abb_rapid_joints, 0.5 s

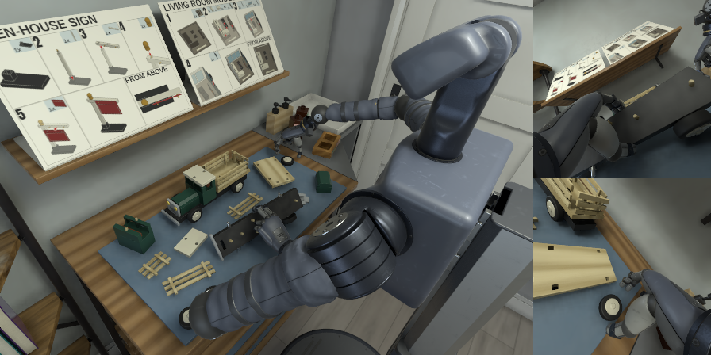R joints 67 59 -88 77 86 -33 -7, 614 -367 63, 0 0 -100, 92 39 0, 75, tips 15 2 124, 24 92 125, 6 92 125, -10 40 66, -21 39 59. L joints 39 26 -110 107 -65 -92 113, 426 7 73, 82 -21 -53, -54 1 -84, 65, tips 14 -7 124, 24 -87 125, 7 -87 125, -10 -43 56, -22 -42 51. Torso joints 797. Base. Camera -21 541 820, 49 -60 -63, -75 -66 5
T_ROB_R: MoveAbsJ [66.7,59.2,-87.6,77.2,86.2,-33.2,-6.8], vmax, fine, tool0;
T_ROB_R: g_MoveTo 74.6;
T_ROB_R: Set_thumb [15.2,2.0,124.4];
T_ROB_R: Set_index [24.0,91.8,125.3];
T_ROB_R: Set_middle [6.0,91.5,124.9];
T_ROB_R: Set_ring [-9.7,40.0,66.3];
T_ROB_R: Set_little [-21.1,39.4,59.4];
T_ROB_L: MoveAbsJ [38.7,25.8,-109.6,107.3,-64.9,-91.9,113.3], vmax, fine, tool0;
T_ROB_L: g_MoveTo 65.2;
T_ROB_L: Set_thumb [14.2,-6.8,124.2];
T_ROB_L: Set_index [23.7,-86.7,125.3];
T_ROB_L: Set_middle [6.6,-87.1,125.3];
T_ROB_L: Set_ring [-10.0,-42.7,55.9];
T_ROB_L: Set_little [-22.0,-42.0,51.1];
Set_torso [797.3];
Set_base [0.0,0.0,0.0];

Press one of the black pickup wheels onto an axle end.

T_ROB_R: MoveAbsJ [64.9,57.5,-87.4,74.7,86.9,-32.0,-8.3], vmax, fine, tool0;
T_ROB_R: g_MoveTo 75.2;
T_ROB_R: Set_thumb [15.3,1.7,124.4];
T_ROB_R: Set_index [23.9,92.2,125.3];
T_ROB_R: Set_middle [6.0,91.7,125.0];
T_ROB_R: Set_ring [-9.7,39.9,66.2];
T_ROB_R: Set_little [-20.8,39.0,59.1];
T_ROB_L: MoveAbsJ [38.6,25.7,-109.6,107.2,-64.8,-91.9,113.3], vmax, fine, tool0;
T_ROB_L: g_MoveTo 50.2;
T_ROB_L: Set_thumb [20.2,-56.8,110.2];
T_ROB_L: Set_index [21.0,-60.6,121.3];
T_ROB_L: Set_middle [5.6,-61.1,119.3];
T_ROB_L: Set_ring [-10.3,-42.1,56.1];
T_ROB_L: Set_little [-21.5,-41.6,51.1];
Set_base [0.1,0.0,0.0];
